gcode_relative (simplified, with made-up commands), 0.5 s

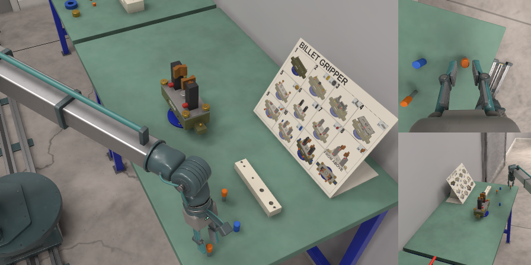R 537 -865 60, 7 -25 -97, -96 -26 0, 30. Base. Camera 273 -1321 1027, 32 61 -73, 89 -46 0

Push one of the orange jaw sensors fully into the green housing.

G91 G1 X-0.5 Y-1.4 Z-7.6 A0.0 B0.0 C0.0 S8.8
